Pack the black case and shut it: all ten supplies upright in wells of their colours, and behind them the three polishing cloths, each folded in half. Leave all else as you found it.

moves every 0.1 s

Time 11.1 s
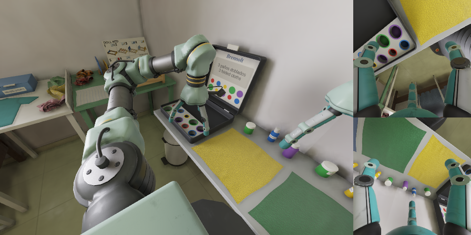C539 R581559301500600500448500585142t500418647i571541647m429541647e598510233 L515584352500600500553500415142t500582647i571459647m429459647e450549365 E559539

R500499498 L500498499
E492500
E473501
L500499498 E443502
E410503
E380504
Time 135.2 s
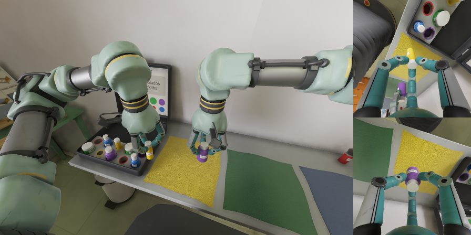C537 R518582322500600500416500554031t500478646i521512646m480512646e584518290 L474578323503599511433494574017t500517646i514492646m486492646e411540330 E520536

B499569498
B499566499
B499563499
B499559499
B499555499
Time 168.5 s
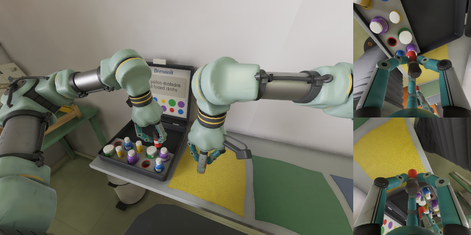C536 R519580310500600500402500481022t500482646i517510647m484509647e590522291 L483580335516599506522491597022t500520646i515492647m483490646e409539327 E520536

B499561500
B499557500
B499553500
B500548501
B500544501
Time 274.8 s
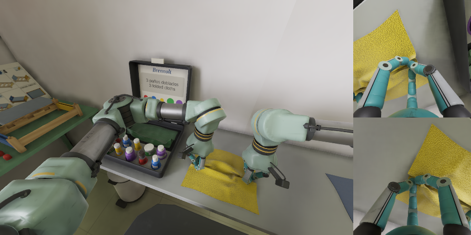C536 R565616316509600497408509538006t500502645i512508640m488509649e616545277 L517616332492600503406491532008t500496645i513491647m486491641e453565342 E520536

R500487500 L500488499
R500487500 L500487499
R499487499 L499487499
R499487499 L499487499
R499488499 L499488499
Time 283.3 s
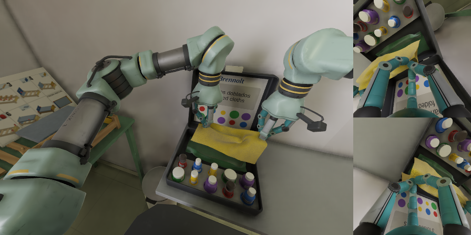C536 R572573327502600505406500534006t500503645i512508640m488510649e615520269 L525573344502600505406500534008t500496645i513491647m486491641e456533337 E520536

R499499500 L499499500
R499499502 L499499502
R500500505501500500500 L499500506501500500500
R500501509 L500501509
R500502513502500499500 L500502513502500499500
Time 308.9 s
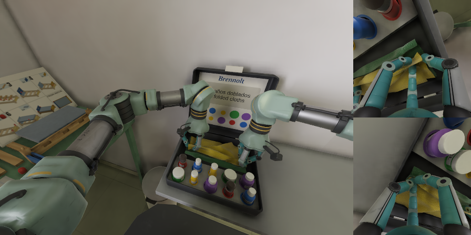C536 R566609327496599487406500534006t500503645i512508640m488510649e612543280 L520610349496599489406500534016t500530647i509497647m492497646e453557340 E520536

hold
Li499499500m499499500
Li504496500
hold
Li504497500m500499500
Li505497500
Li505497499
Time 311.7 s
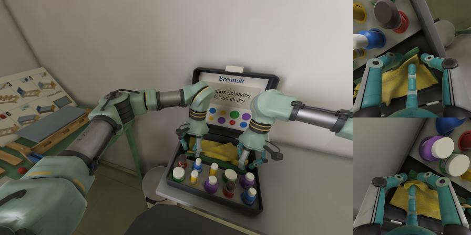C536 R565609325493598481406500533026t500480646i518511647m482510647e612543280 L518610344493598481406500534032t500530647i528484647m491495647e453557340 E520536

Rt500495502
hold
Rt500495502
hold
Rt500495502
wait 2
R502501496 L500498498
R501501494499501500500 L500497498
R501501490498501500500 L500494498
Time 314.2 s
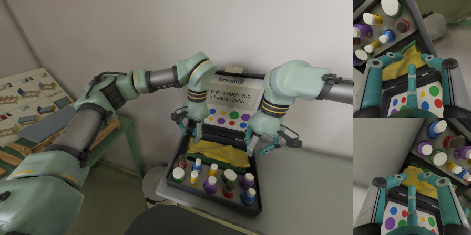C536 R565589325499600497406500534026t500479647i518511647m482510647e613530275 L516589344499600497406500534032t500530647i528484647m491495647e448546341 E520536

R500485500 L498485497
R500489500503500499500 L498490498502500499500
hold
L499496499
hold
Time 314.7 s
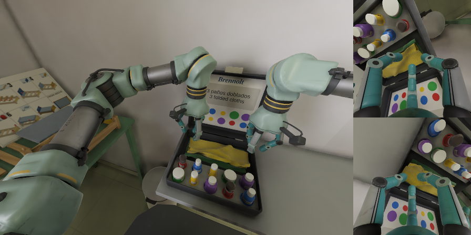C536 R565586326500600500406500534026t500479647i518511647m482510647e613527274 L515586344500600500406500534032t500530647i528484647m491495647e447543340 E520536

hold
hold
hold
B500497500
B500492500
B500486500
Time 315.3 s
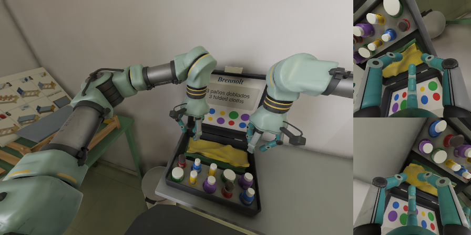C536 R562583322500600500406500534026t500479647i518511647m482510647e610524270 L512583340500600500406500534032t500530647i528484647m491495647e444540337 E520536

B500480500
B499473500
B499467501
B499462501
B500457500
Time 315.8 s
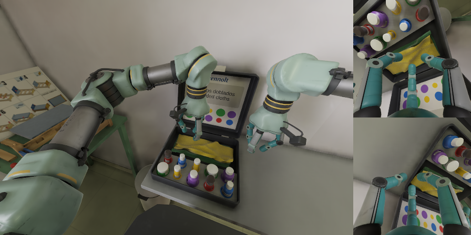C537 R569586324500600500406500534026t500479647i518511647m482510647e615527273 L519586343500600500406500534032t500530647i528484647m491495647e450543340 E520536

B499452500
B499447500
R501499498 B499442500
B499438500
B499434501
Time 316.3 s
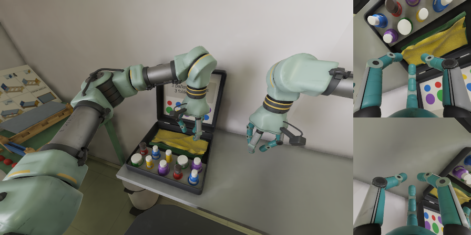C536 R571585325500600500406500533026t500479647i518511647m482510647e616526275 L521585343500600500406500533032t500530647i528484647m491495647e450542340 E520536

B499431501
B499428500
B499426500
B499425500
B499423501
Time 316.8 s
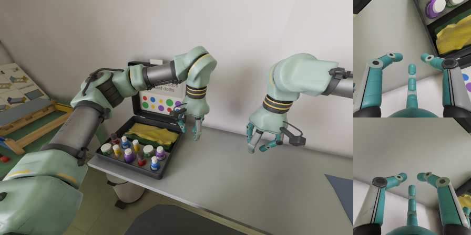C536 R568585325500600500406500534026t500479647i518511647m482510647e612526275 L517584343500600500406500533032t500530647i528484647m491495647e446542340 E520536

B499422501
B499421501
B498422500
B498422500
B499423500
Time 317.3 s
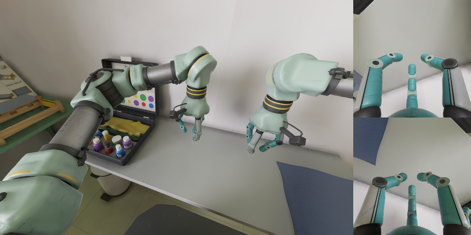C536 R571586324500600500406500534026t500479647i518511647m482510647e615527274 L521586342500600500406500533032t500530647i528484647m491495647e449543339 E520536

B499424501
B499427501
B499429501
B499432500
B499435500
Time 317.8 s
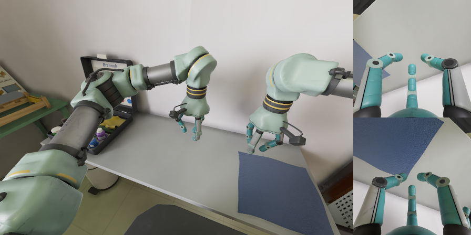C536 R567587325500600500406500534026t500479647i518511647m482510647e612528274 L517586343500600500406500533032t500530647i528484647m491495647e446544340 E520536

B499440500
B499444500
B499448500
B499452501
B499458501
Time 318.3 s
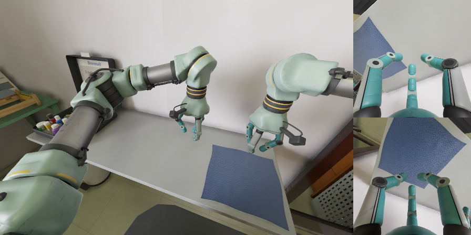C537 R568587324500600500406500535026t500479647i518511647m482510647e613527272 L519586342500600500406500535032t500530647i528484647m491495647e448543341 E520536

B500464500
B500469500
B500475500
B499481500
B500487500
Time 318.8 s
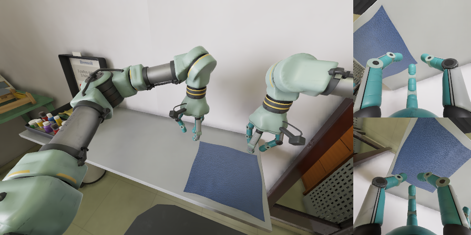C536 R565585326500600500406500533026t500479647i518511647m482510647e612525275 L515584344500600500406500533032t500530647i528484647m491495647e446541340 E520536

B500493500
hold
hold
hold
hold
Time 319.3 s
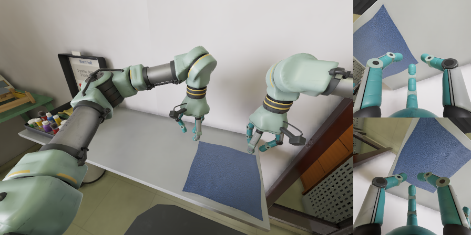C536 R565584326500600500406500533026t500479647i518511647m482510647e614525275 L515584344500600500406500533032t500530647i528484647m491495647e447541340 E520536

hold
R501501498t500495500i504502500m496503500 L501501498i498501500m485491500
R501503497t500489500i510506500m490506500 L500503497t500502500i501500500m480489500
R503508494500500499500 L501508495501500501500m483490500
R505513491499500498500 L502513493501500502500i501499500
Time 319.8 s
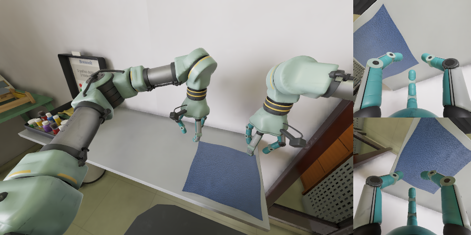C536 R566586325500600500406500533046t500469647i527515647m473515647e614526275 L515585343500600500406500533046t500532647i528484647m474485647e447542340 E520536

R507519488499500497500 L503520490
R509524485499500497500t500499500 L504525487501501503500
R510527484499500497500 L505528486501501503500
R511529482499501497500 L505529486502501504500
R511530483499501496500 L505531486502500504500
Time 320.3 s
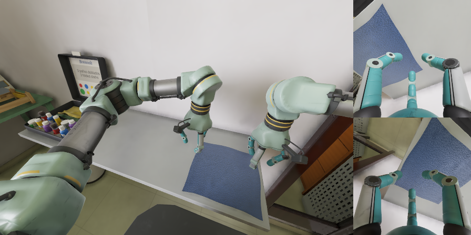C536 R570596320504600498406505534049t500468647i528516647m472516647e618531273 L517596339495600502406495534048t500532647i528484647m472484647e450548341 E520536

R510531483499501495500 L505531486502501504500
R509531485 L504533487
R507531487499500498500 L503532489
R505529491 L501530493
R503525494 L501525496
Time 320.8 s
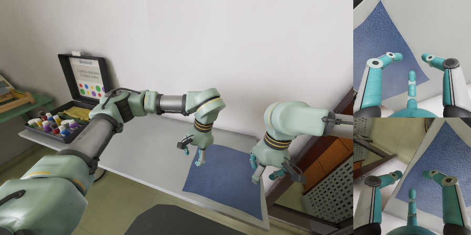C536 R573608315508600497406509534049t500467647i528516647m472516647e621537272 L518608335492600503406492534048t500532647i528484647m472484647e454556341 E520536

R501518497 L500518498
R500512499 L500512498
R499506499 L499506499
hold
R499500499
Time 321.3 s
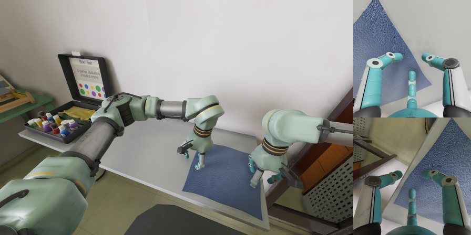C536 R573613315508600497406509534049t500467647i528516647m472516647e621541272 L519613335492600503406492534048t500532647i528484647m472484647e454559341 E520536

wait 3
R499500499 L499500499
R499501499 L499501499
R499502499 L499502499
R499503500 L499503499500499501500
R499503500 L499504499
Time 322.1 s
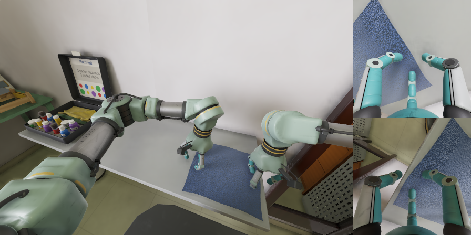C536 R573614315508600497406509534049t500467647i528516647m472516647e621542272 L518614335492600503406492534048t500532647i528484647m472484647e453560341 E520536

R499503500 L499504499
R499503499 L499503499
R499502499 L499502499
R499501499 L499501499
hold
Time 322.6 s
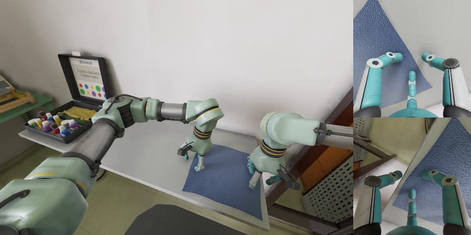C536 R573615315508600497406508534049t500467647i528516646m471516647e621543273 L518615335492600503406491533048t500532647i528484647m472484646e454561341 E520536

hold
R499501499t500509500i493496500m508496500 L500501499t500491500i493504500m507504500
R498501500t500512500i490494500m511494500 Lt500487500i490506500m510506500
Rt500511500i489494500m511494500 L501501498t500492500i489506500m510506500
R498501499t500504498i495497498m508497497 Lt500495500i499500500m505503500
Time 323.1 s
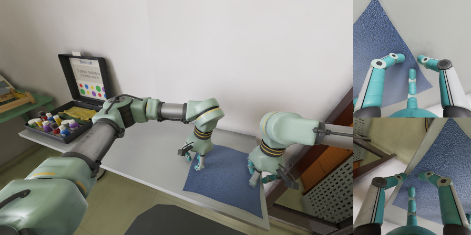C536 R573615316508600498406508534031t500479647i519511647m476512648e621543273 L519615335492600503406491534031t500521647i523487648m480489647e454561341 E520536

Rt500512495i485492493m519490492 Lm505502500
R498501499t500519491i477487486m527485485 L501501500501500500500t500494497i491505496m506503497
Rt500522489i475485483m527484482 Lt500499500i495502500m503501500
R497499500t500512494i486492491m515491490 L501501499
Rt500506498i492496497m509496496 L501500499t500502501i501499501m499499501
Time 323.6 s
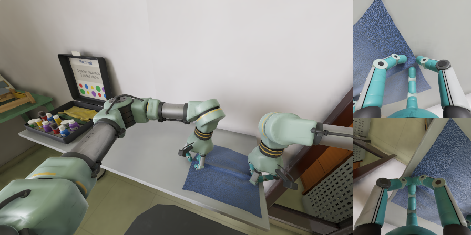C536 R572616316508600497406509534000t500491641i507503640m493503641e621543273 L519615335492600503406491534024t500519647i520490646m484491646e454561341 E520536

R497498500t500502500i497499500m504499499 L501500499i497501500
Rt500500501i500500501m501500501 L501500499
Rt500499501i501501501m500501501 Li496501501
Rt500498502i503502503m499501502 Li496500500
Rt500498502i504503503m498502502
Rt500498502m497502502 Li496499500
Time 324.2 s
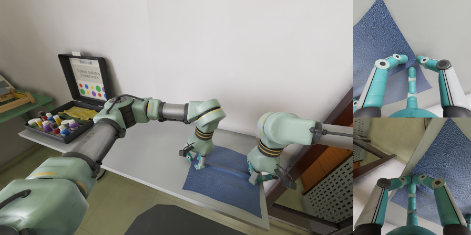C536 R572615316508600497406509534006t500489645i509505644m491505644e620543274 L520615335492600503406491534023t500519647i518491647m483490646e455561341 E520536

hold
Ri502501501m498501501 Li495499499
Li495498499
Rt500499500i502501501m499501501 L500501500i492503500m507504501
Rm499501501 Li492504500
Li492504499m508504500
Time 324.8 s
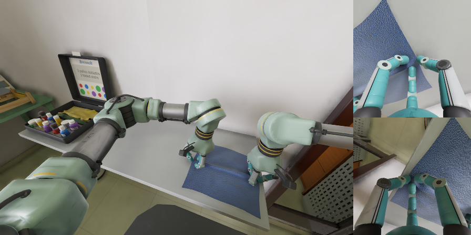C536 R572615316508600497406509534011t500487646i512507645m488507646e620543274 L520615335492600503406491534018t500519647i513493648m485492648e455561341 E520536

Rt500499501i501501501 Li492504498m509505498
R499499499m499500501
hold
hold
Rt500501500
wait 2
